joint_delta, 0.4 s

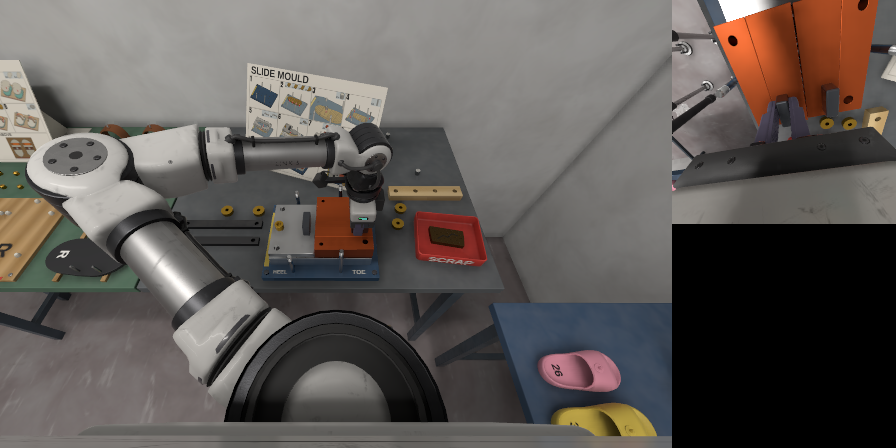R joints -57 102 94 130 -97 -80 17, 603 -50 98, 0 1 -100, 100 0 0, 16. Torso joints 648. Base. Head 0 54. Camera 243 0 610, 58 0 -81, 0 -100 0

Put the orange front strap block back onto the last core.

R504502502500500498497484 T499 E499500
